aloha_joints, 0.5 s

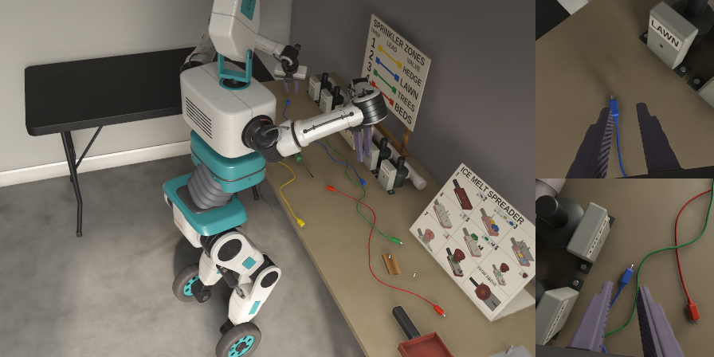R joints 123 33 -126 100 -75 83 -36, 467 -247 932, 1 -28 -96, -100 -4 0, 30. L joints 107 45 -113 105 -111 83 -76, 550 299 915, 38 34 -86, 67 -75 0, 30. Torso joints 315. Base. Camera -735 -1292 2070, 46 62 -63, 82 -57 4
[1.872, 0.779, -1.965, 1.834, -1.942, 1.455, -1.327, 0.23, 2.139, 0.572, -2.203, 1.751, -1.307, 1.453, -0.625, 0.23, 0.315, 0.000, 0.000, 0.000]

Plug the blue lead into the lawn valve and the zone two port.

[1.800, 0.737, -2.017, 1.813, -2.089, 1.398, -1.254, 0.23, 1.961, 0.582, -2.187, 1.607, -1.387, 1.502, -0.418, 0.23, 0.315, 0.000, 0.000, 0.000]
